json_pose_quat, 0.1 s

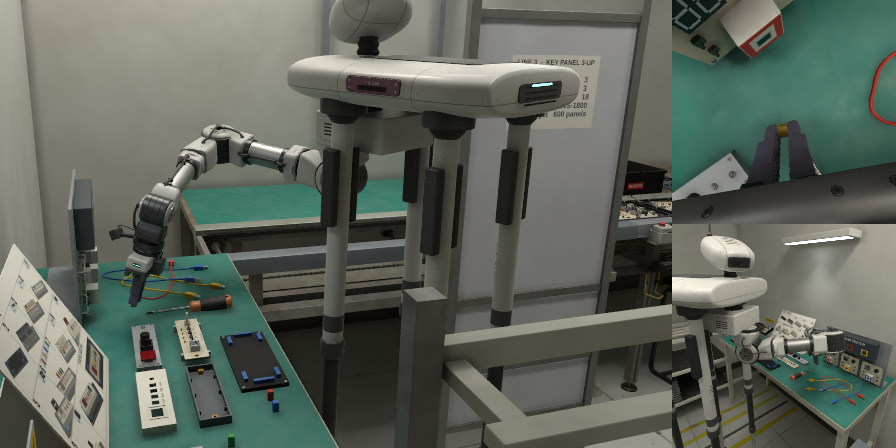R 472 455 49, 21 17 -96, 61 -79 0, 10. Base. Camera -837 1259 677, 63 -72 -28, -75 -66 3
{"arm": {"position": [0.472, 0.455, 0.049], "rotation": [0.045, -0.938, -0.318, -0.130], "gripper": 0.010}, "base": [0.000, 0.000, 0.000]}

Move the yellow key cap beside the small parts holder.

{"arm": {"position": [0.453, 0.496, 0.048], "rotation": [0.047, -0.938, -0.317, -0.130], "gripper": 0.007}}
